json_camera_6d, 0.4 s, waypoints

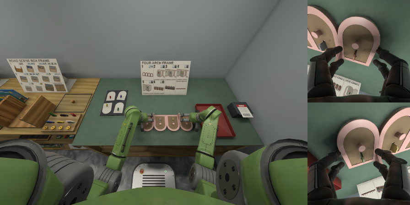R 263 135 793, -21 28 94, -96 -24 -14, 81, tips 18 -49 146, 18 47 147, -18 47 147, -18 -47 147. L -62 136 793, 21 29 94, -96 24 14, 80, tips 18 49 146, 18 -48 147, -18 -48 147, -18 48 147. Base. Head 0 54. Camera 756, 0 -58 -81
{"right": {"position": [0.263, 0.135, 0.793], "rotation": [-0.191, 0.930, -0.315, -0.959, -0.245, -0.141], "gripper": 0.081, "thumb": [0.018, -0.049, 0.146], "index": [0.018, 0.047, 0.147], "middle": [-0.018, 0.047, 0.147], "ring": [-0.018, -0.047, 0.147]}, "left": {"position": [-0.062, 0.136, 0.793], "rotation": [0.181, 0.929, -0.323, -0.962, 0.236, 0.140], "gripper": 0.080, "thumb": [0.018, 0.049, 0.146], "index": [0.018, -0.048, 0.147], "middle": [-0.018, -0.048, 0.147], "ring": [-0.018, 0.048, 0.147]}, "base": [0.000, 0.000, 0.000], "head": [0.001, 0.948]}

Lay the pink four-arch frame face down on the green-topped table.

{"right": {"position": [0.268, 0.138, 0.794], "rotation": [-0.203, 0.924, -0.325, -0.952, -0.264, -0.153], "gripper": 0.067, "thumb": [0.019, -0.033, 0.147], "index": [0.018, 0.051, 0.147], "middle": [-0.018, 0.051, 0.147], "ring": [-0.018, -0.051, 0.147]}, "left": {"position": [-0.068, 0.138, 0.795], "rotation": [0.196, 0.924, -0.327, -0.954, 0.257, 0.155], "gripper": 0.068, "thumb": [0.019, 0.033, 0.146], "index": [0.018, -0.051, 0.147], "middle": [-0.018, -0.051, 0.147], "ring": [-0.018, 0.051, 0.147]}, "base": [0.000, 0.000, 0.000], "head": [0.000, 0.948]}
